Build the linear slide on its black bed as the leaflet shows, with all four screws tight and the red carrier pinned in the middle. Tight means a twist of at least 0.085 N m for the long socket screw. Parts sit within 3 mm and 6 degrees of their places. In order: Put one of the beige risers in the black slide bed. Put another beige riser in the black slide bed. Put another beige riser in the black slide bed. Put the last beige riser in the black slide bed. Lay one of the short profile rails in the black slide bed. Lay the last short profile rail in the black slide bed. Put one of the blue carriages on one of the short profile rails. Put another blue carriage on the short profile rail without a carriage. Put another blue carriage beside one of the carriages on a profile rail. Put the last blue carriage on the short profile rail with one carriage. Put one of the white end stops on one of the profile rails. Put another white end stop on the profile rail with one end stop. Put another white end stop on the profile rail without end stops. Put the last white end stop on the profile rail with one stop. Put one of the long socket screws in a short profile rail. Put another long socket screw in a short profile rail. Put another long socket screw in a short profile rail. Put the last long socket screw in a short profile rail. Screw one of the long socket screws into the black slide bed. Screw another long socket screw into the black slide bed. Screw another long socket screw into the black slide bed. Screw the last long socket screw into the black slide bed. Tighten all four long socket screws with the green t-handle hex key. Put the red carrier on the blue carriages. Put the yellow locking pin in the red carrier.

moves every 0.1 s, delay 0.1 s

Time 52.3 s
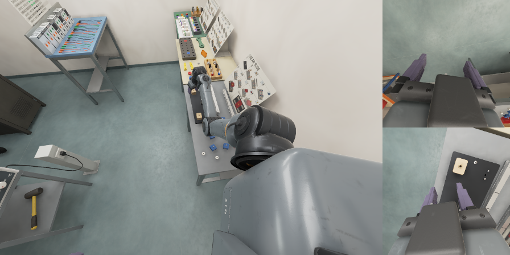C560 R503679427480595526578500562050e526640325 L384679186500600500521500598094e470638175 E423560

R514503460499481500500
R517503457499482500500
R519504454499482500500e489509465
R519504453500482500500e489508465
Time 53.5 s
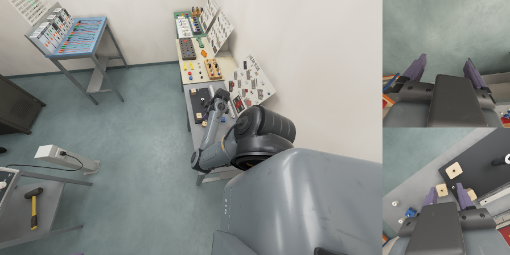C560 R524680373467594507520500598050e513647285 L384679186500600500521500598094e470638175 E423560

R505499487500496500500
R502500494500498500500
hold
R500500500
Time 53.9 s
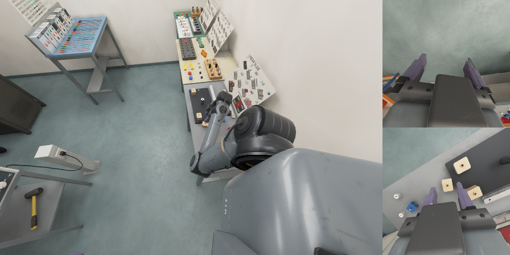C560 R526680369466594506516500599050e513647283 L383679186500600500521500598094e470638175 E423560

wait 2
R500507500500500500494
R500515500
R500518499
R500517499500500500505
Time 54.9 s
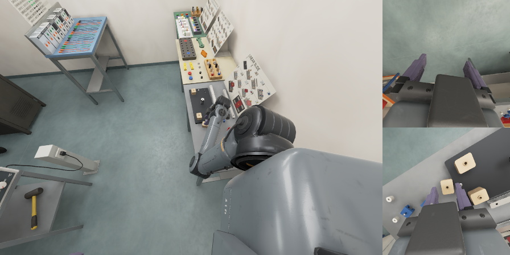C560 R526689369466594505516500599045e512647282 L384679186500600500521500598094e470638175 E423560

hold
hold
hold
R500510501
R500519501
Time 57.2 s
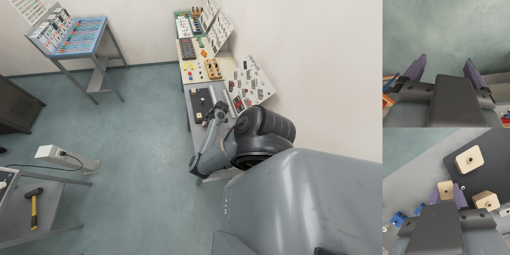C560 R526699369466594505516500599035e512647282 L384679186500600500521500598094e470638175 E423560

R501472508500504500500
R501463516499508500500
R501460525499511500500
R501463534500514500500
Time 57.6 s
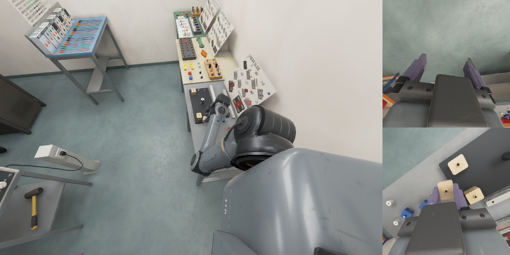C560 R526683376467594509527501596035e515648287 L384679186500600500521500598094e470638175 E423560

R501476543500518500500
R502489551500522500500
R503496554501523500500
R502498554501523500500
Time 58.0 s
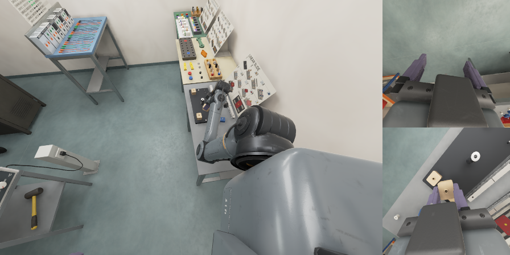C560 R527677397472594518555501584035e522648302 L384679186500600500521500598094e470638175 E423560

R502500554501523500500
R503500555501523500500
R503500555501523500500
R503500554501522500500
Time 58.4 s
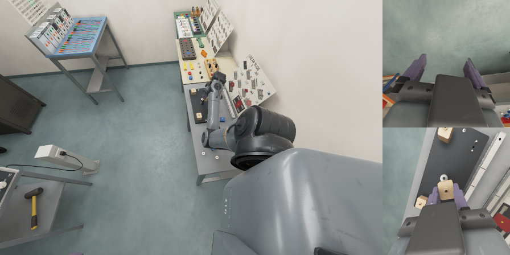C560 R528677421480594527580501559035e528644319 L384679186500600500521500598094e470638175 E423560

R503501553501522500500
R503503553501523500500
R503513548501521500500
R502523540501518500500
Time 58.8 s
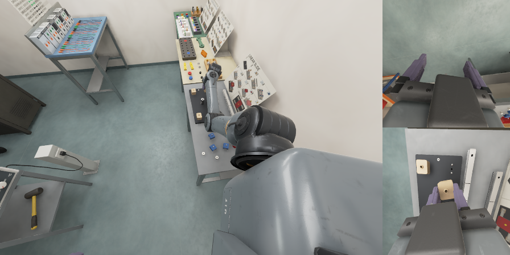C560 R529679444490594532595500530035e530633337 L383679186500600500521500598094e470638175 E423560

R501528527501513500500
R501527517501509500500
R500522509
R499515503500501500500
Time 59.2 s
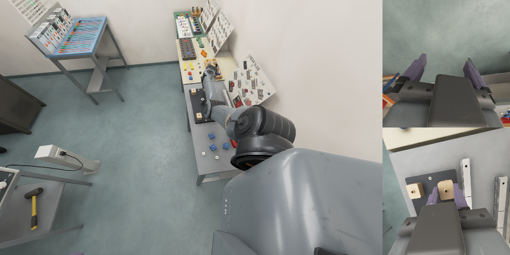C560 R530690453495594534599500515035e530625346 L384679186500600500521500598094e470638175 E423560

R498507500
hold
hold
hold
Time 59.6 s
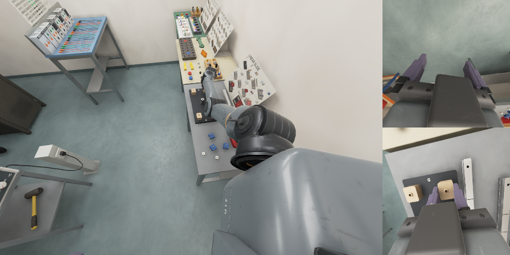C560 R529692453495594534599500515035e530624346 L384679186500600500521500598094e470638175 E423560

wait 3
R500503501
R501506501
R501506501
R500505500
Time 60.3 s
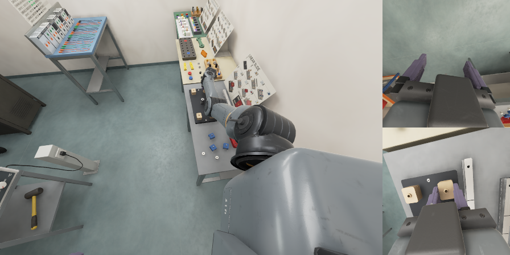C560 R529694453494594534599500515035e530624347 L384679186500600500521500598094e470638175 E423560

R500505500
R500505500
R500503500
hold
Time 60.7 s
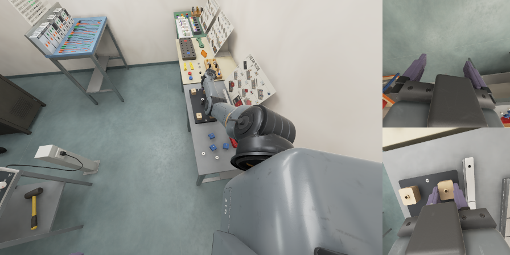C560 R529696453495594534599500515035e530623347 L384679186500600500521500598094e470638175 E423560

hold
R500501500500500500514
hold
R500500500
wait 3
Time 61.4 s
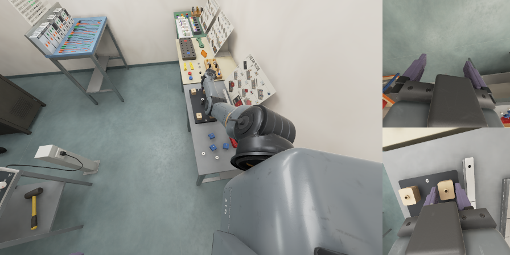C560 R529696453495594534599500515049e530623347 L384679186500600500521500598094e470638175 E423560

hold
hold
R500490500
R502481498500500500490
R513483492
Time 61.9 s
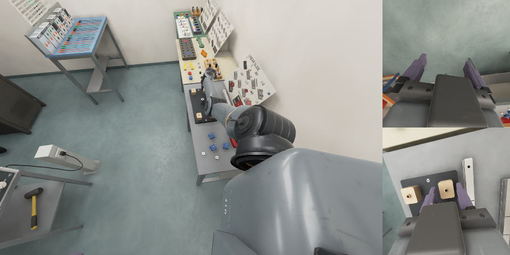C560 R530691453495594534599500515049e530625346 L383679186500600500521500598094e470638175 E423560

R524491484
R534498477501501500500
R539502474e506522476
R541503473
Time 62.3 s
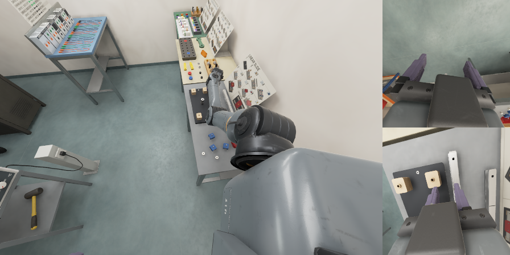C560 R543689444495594535599500515039e533634336 L384679186500600500521500598094e470638175 E423560

R540503474
R541504473501501500500
R540504473
R538503474
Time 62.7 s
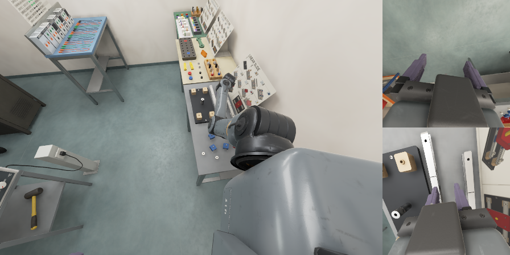C560 R561691432494593536599501514039e536641327 L384679186500600500521500598094e470638175 E423560

R536502477
R530502481
R523504485500501500500
R513506491
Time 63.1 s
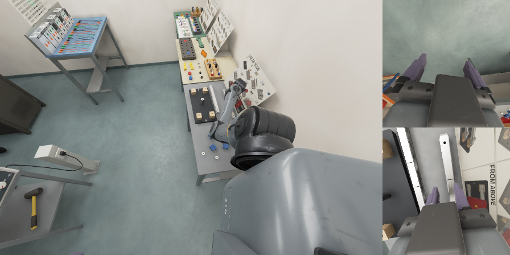C560 R575692423495593536599500513039e538643323 L384679186500600500521500598094e470638175 E423560

R506507496
hold
hold
R500500500
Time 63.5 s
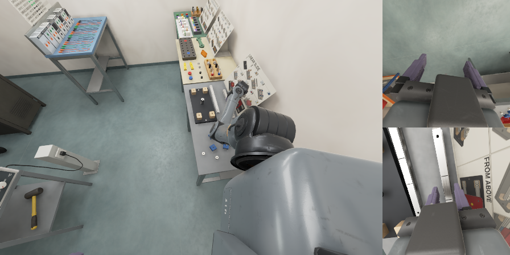C560 R576694422495593536599500513039e538644322 L384679186500600500521500598094e470638175 E423560

hold
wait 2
R500508500501500500500
R500516500
R499517499
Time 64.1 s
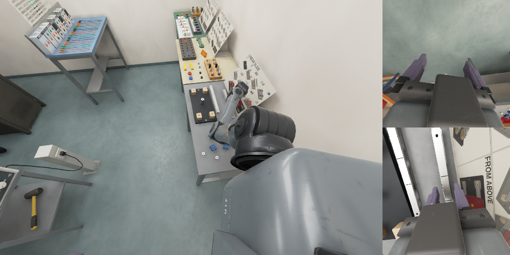C560 R577697422495593537599500513039e537644322 L384679186500600500521500598094e470638175 E423560

R500513500
R500509500
R501504500500500500461
R500502500
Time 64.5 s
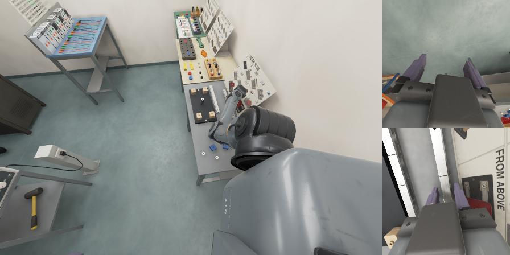C560 R577701422495593537599500513039e537643322 L384679186500600500521500598094e470638175 E423560

hold
hold
hold
hold
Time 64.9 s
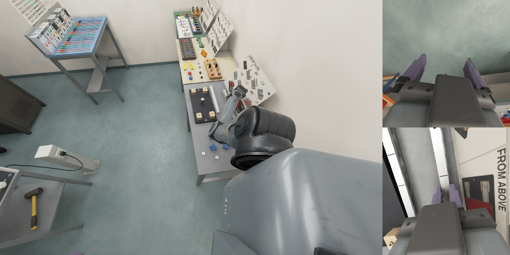C560 R577702422495593537599500513020e537643323 L384679186500600500521500598094e470638175 E423560

hold
R500494500
R498487500
R489477501
R478469501
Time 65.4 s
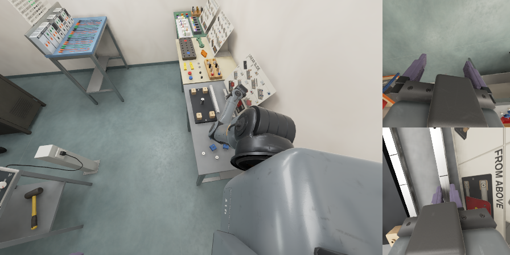C560 R576699422495593537599500513020e537644322 L384679186500600500521500598094e470638175 E423560

R468468500500499500500
R462472500
R456482500
R453491499500499500500
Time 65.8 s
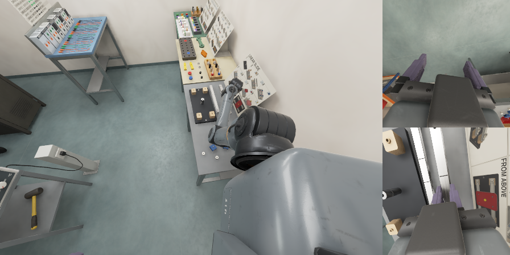C560 R561685422495593537599500514020e535646317 L384679186500600500521500598094e470638175 E423560

R452497499
R455498500
R463500500
R472502500500499500500
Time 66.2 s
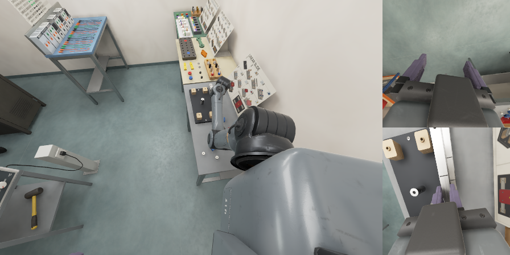C560 R542684421495593536599500514020e534647314 L383679186500600500521500598094e470638175 E423560

R484506500
R493507500
R498504500
hold
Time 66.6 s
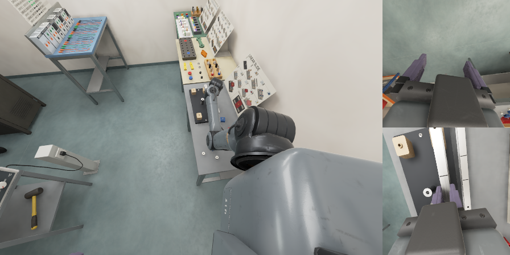C560 R534687421495593536599500515020e532647313 L384679186500600500521500598094e470638175 E423560

hold
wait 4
R501502500501500500500
R501505500
R500506500
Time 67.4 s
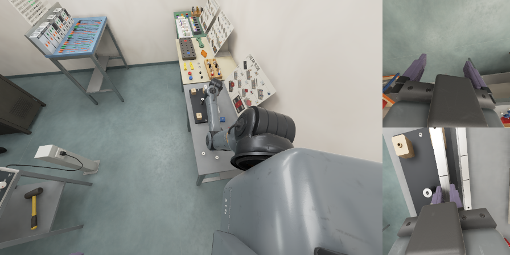C560 R534688421495593537599500515020e532647312 L384679186500600500521500598094e470638175 E423560

R500505501
hold
hold
hold
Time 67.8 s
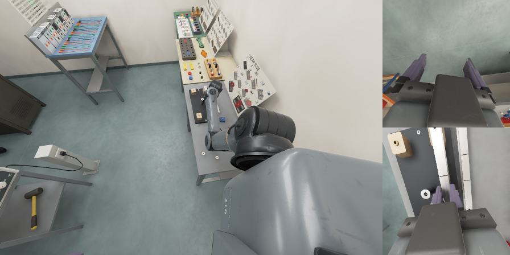C560 R534690421495593537599500515020e531647312 L384679186500600500521500598094e470638175 E423560

R500500500500500500515
R500500500500500500514
hold
hold
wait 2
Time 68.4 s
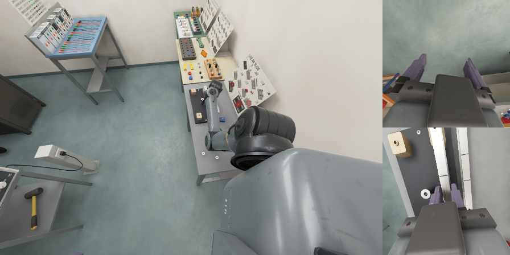C560 R534690421494593537599500515034e531647312 L384679186500600500521500598094e470638175 E423560

hold
hold
R500494500
R501487502500500500495
R510482510
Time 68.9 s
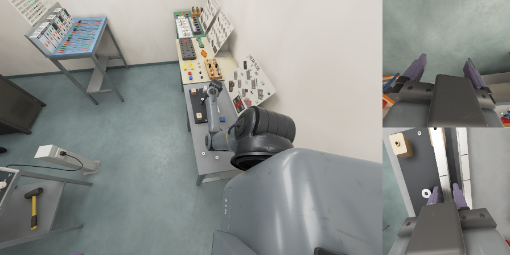C560 R534687421495593537599500515029e532647313 L384679186500600500521500598094e470638175 E423560

R520482519500501500500
R525494526
R525509526500501500500
R520519519e495489521
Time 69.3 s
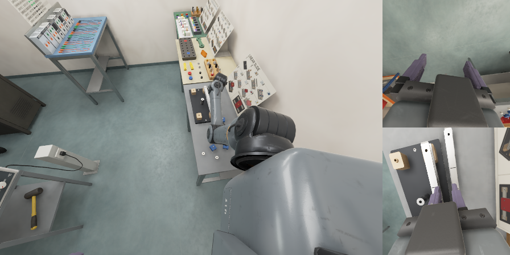C560 R544685431495593537599500514029e533643323 L384679186500600500521500598094e470638175 E423560

R513523512e494492514
R506519506
R502513502
R501506500
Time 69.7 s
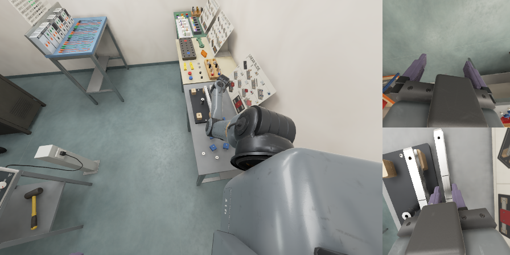C560 R548693435495593537599500514029e532640327 L384678186500600500521500598094e470638175 E423560

R500502500
hold
hold
hold
R500508500
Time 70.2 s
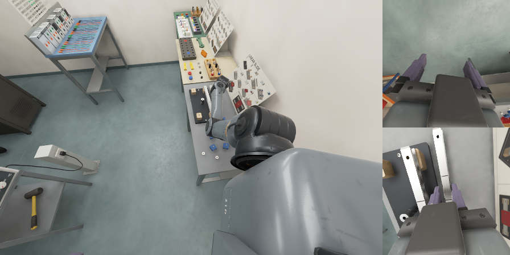C560 R548693435495593537599500514029e532640327 L384678186500600500521500598094e470638175 E423560

R500516500500501501500
R499516499
R499513500500500500500
R500509500
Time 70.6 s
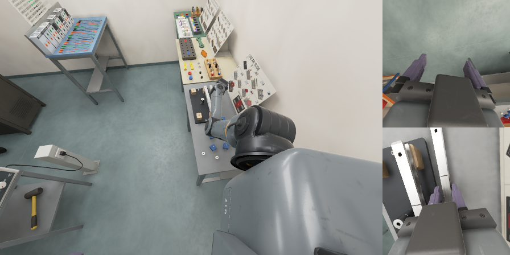C560 R548699435495593537599501513029e531640327 L384678186500600500521500598094e470638175 E423560

R501504500500500500471
R501502500
hold
hold
